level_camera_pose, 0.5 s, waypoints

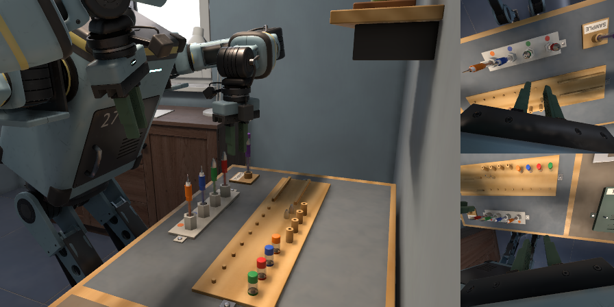R -160 132 593, 10 97 22, -16 24 -96, 26. L 11 255 863, 0 100 0, 78 0 63, 26. Base. Camera 414, -1 30 96, 100 2 0
R460533398510597522484524404026 L503564466500600500578500563026 B500500500

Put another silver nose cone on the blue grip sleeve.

L520571460500600500523500597026
